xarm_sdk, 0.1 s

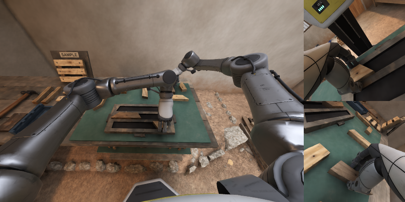R 733 -257 39, 0 1 -100, 4 100 1, 34, tips 14 25 134, 26 74 135, 8 75 135, -11 43 65. L 415 -112 51, -2 -1 -100, 98 -18 -2, 49, tips 13 -19 134, 26 -83 135, 7 -84 135, -11 -45 64. Base. Head -9 45. Camera 137 -15 522, 69 -11 -71, -16 -99 0
right.set_servo_cartesian([733.4, -257.1, 38.7, 179.2, -0.2, 177.6])
right.set_gripper_position(277)
right.move_thumb(14.3, 24.7, 133.9)
right.move_index(26.2, 74.4, 135.5)
right.move_middle(7.6, 74.9, 135.3)
right.move_ring(-10.7, 43.4, 65.4)
left.set_servo_cartesian([415.3, -111.7, 51.5, -179.1, 0.7, 79.8])
left.set_gripper_position(400)
left.move_thumb(13.3, -18.6, 133.9)
left.move_index(25.8, -83.3, 135.4)
left.move_middle(7.0, -84.0, 135.5)
left.move_ring(-10.8, -44.8, 64.4)
base.move(0.0, 0.0, 0.0)
head.move(-9.2, 45.3)

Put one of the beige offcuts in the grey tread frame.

right.set_servo_cartesian([732.9, -257.7, 39.4, 179.2, -0.2, 177.6])
right.set_gripper_position(154)
right.move_thumb(18.1, 60.2, 121.0)
right.move_index(23.6, 55.9, 130.3)
right.move_middle(6.5, 57.3, 128.9)
right.move_ring(-10.8, 44.4, 62.4)
left.set_servo_cartesian([415.6, -111.5, 51.6, -179.1, 0.7, 79.8])
left.set_gripper_position(385)
left.move_thumb(13.3, -19.6, 133.9)
left.move_index(25.8, -83.2, 135.4)
left.move_middle(7.0, -82.0, 135.5)
left.move_ring(-10.8, -43.8, 70.4)
base.move(0.1, 0.2, 0.0)
